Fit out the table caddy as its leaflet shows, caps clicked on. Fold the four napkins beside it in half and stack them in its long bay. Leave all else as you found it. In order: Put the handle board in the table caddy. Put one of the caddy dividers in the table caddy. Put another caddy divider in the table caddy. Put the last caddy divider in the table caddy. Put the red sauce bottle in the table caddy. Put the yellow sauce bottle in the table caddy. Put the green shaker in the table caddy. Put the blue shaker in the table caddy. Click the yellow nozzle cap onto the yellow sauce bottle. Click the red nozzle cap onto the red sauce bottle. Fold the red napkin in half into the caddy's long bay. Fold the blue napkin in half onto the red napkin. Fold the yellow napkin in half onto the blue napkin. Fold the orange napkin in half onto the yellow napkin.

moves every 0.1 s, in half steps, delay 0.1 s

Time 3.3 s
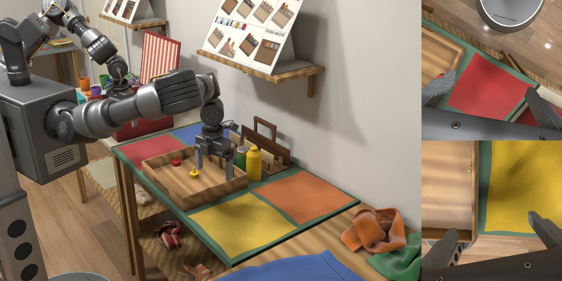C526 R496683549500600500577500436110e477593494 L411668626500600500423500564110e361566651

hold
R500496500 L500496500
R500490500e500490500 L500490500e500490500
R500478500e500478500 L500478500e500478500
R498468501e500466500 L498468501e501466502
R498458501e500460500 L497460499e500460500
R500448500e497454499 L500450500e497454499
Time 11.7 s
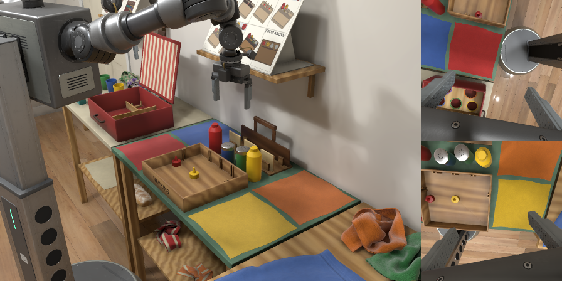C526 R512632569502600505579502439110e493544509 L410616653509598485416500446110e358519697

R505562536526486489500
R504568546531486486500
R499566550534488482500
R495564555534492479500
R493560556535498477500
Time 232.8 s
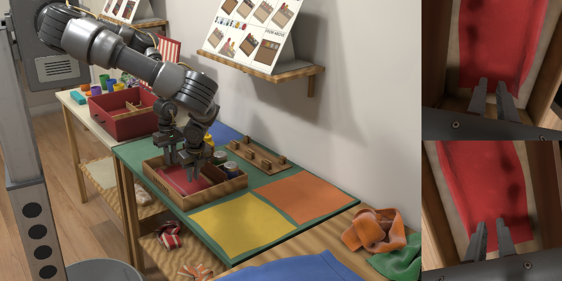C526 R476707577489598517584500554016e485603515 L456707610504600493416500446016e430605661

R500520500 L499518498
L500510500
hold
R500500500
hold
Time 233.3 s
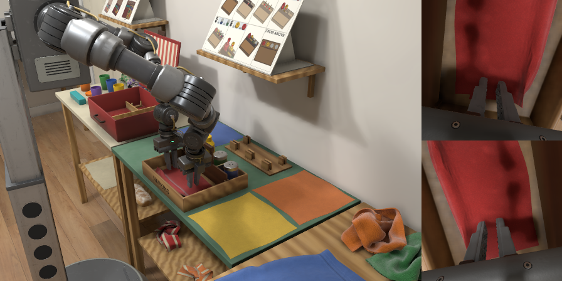C526 R476710577489598517584500554016e484604516 L456711610504600493416500446016e429607660

hold
R497500499 L497498499
R495500498498500501500 L494498497
R493498495497500504500 L491500496499500503500
R490498494 L490500494
R489500492499500503500 L489500492497500504500
R487500493499500503500 L489500492
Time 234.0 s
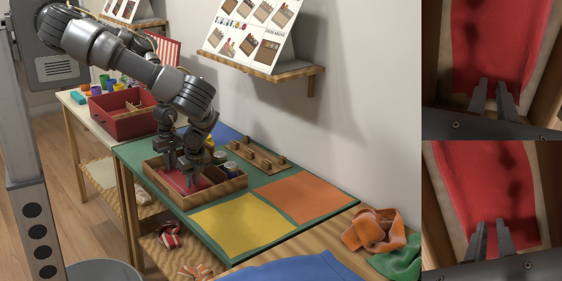C526 R475710576487598516584502554016e484605515 L454710609503600492416498446016e429607660

R489500492497500504500 L488500495497500504500
R490500494 L487500493
R488500495497500504500 L487500493499500503500
R487500493 L489500492499500503500
R490500494499500503500 L489500492497500504500
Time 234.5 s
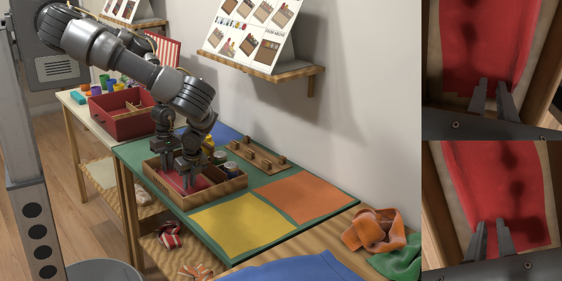C526 R472710574485598514584505554016e484605515 L451711607500600491416495446016e429608660

R489500492497500504500 L489500492497500504500
R489498492 L490500494
R488498495497500504500 L490500494499500503500
R488500495 L490500494497500504500
R488500495499500503500 L489498492
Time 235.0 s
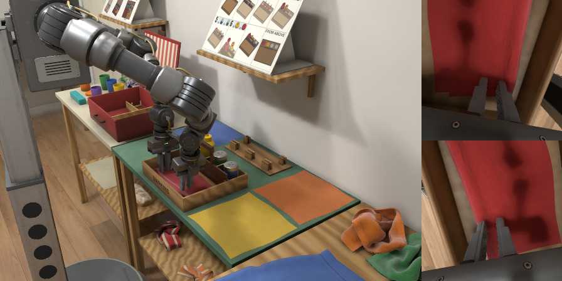C526 R469710572482598513584508554016e483605514 L448711605498599489416492446016e428609659

R489500492499500503500 L489498492499500503500
R489500492497500504500 L489500492497500504500
R489500492 L490500494
R489500492497500504500 L488500495497500504500
R487500493 L487500493
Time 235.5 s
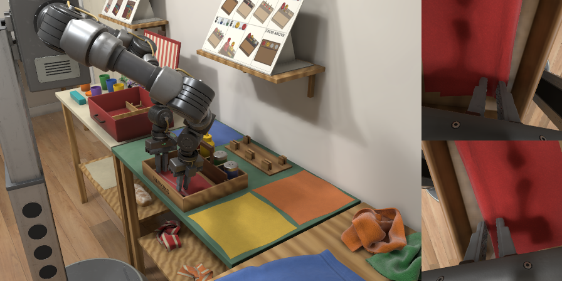C526 R466710571480597512584511554016e483605514 L446710603495599487416489446016e428609660

R489500492497500504500 L487500493499500503500
R490500494 L490500494499500503500
R493500495 L493500495
R494500497 L495500496498500501500
hold
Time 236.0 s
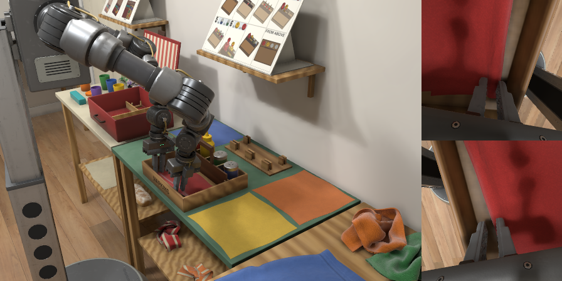C526 R464710569478597510583513554016e483606513 L443711602493599486417486446016e428610659

L498500501
hold
hold
R501496502 L503490501502500499500
R501490502 L504478503503500496500
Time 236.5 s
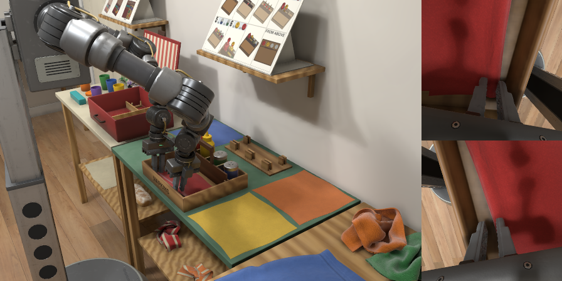C526 R464710569478597510583513554016e483606513 L443711601493599486417486446016e428610660

R504482503501500497500 L506464503503500494500
R504476503503500494500e506482490 L508454507506500490500
R505470504503500494500 L510444510508500489500
R506468503503500494500 L511442517508500489503
R506466503505500493500 L511452530506500490500
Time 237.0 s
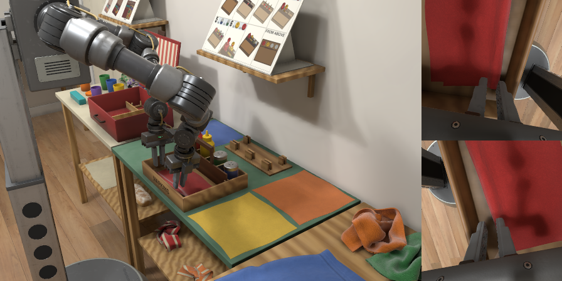C526 R465705570481598512584509554016e484601511 L445699603500600490416495446016e431602663

R506466503505500493500 L509468547505500493504
R505466509503500494500 L507482560
R503468510504500495505 L505492570500500500503
R500472513503500496500 L505496574
R500476516503500496509 L505498572
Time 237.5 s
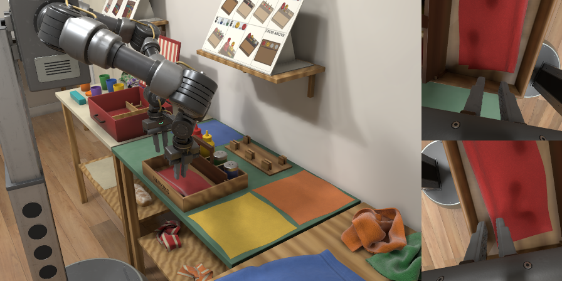C526 R466696571487598516584502554021e485597507 L447693617505600493416500446023e430597677

R496480522503500496500 L505496572
R493482524501500497508 L505496572500500500504
R490484528 L507496573
R489488531500500500507 L506498571
R488488533 L507498573
